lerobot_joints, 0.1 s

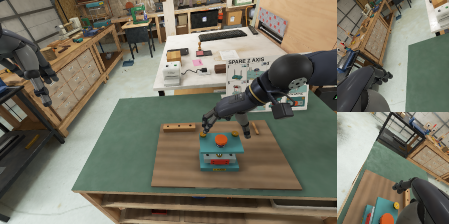R joints 56 64 -69 132 58 -57 24, 422 -158 270, 0 0 -100, 72 70 0, 96, tips 15 -13 123, 24 106 124, 7 106 125, -9 40 66, -21 39 60. L joints 85 45 -56 102 62 -96 46, 584 221 497, 0 0 -100, -100 0 0, 96, tips 15 12 123, 21 -106 124, 4 -106 125, -13 -107 122, -28 -104 102. Torso joints 907. Base. Camera 188 97 646, 72 -26 -64, -44 -89 -13
{"right_j1.pos": 55.6, "right_j2.pos": 64.2, "right_j3.pos": -69.1, "right_j4.pos": 131.6, "right_j5.pos": 58.1, "right_j6.pos": -57.0, "right_j7.pos": 24.4, "right_grip.pos": 100, "right_thumb_x.pos": 15.0, "right_thumb_y.pos": -12.7, "right_thumb_z.pos": 122.7, "right_index_x.pos": 23.5, "right_index_y.pos": 106.1, "right_index_z.pos": 124.1, "right_middle_x.pos": 6.5, "right_middle_y.pos": 105.9, "right_middle_z.pos": 125.0, "right_ring_x.pos": -9.5, "right_ring_y.pos": 40.1, "right_ring_z.pos": 66.2, "right_little_x.pos": -21.4, "right_little_y.pos": 38.9, "right_little_z.pos": 59.5, "left_j1.pos": 84.6, "left_j2.pos": 45.3, "left_j3.pos": -56.1, "left_j4.pos": 102.0, "left_j5.pos": 62.4, "left_j6.pos": -96.5, "left_j7.pos": 46.4, "left_grip.pos": 100, "left_thumb_x.pos": 15.1, "left_thumb_y.pos": 12.0, "left_thumb_z.pos": 123.1, "left_index_x.pos": 21.1, "left_index_y.pos": -105.7, "left_index_z.pos": 124.2, "left_middle_x.pos": 4.0, "left_middle_y.pos": -106.2, "left_middle_z.pos": 125.3, "left_ring_x.pos": -12.5, "left_ring_y.pos": -106.9, "left_ring_z.pos": 121.5, "left_little_x.pos": -28.1, "left_little_y.pos": -104.4, "left_little_z.pos": 102.2, "t1.pos": 907.1, "forward.pos": 0.0, "left.pos": 0.0, "turn_left.pos": 0.0}

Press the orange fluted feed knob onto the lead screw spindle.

{"done": true}
